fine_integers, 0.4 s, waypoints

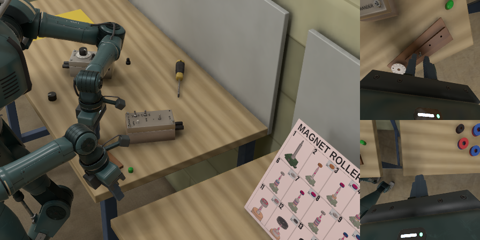R 465 -315 146, 36 9 -93, 71 -67 21, 0. L 341 -17 68, 0 0 -100, -16 -99 0, 19. Base. Camera 687 -1362 1247, -5 78 -63, 100 8 2
46545,-31476,14581,27568,12407,5676,0,34142,-1749,6831,31303,-2597,48,1875,0,0,0

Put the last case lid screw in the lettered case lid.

46550,-31479,14592,27577,12419,5690,48,34236,-1837,4775,31347,-2538,12,1875,0,-17,-1
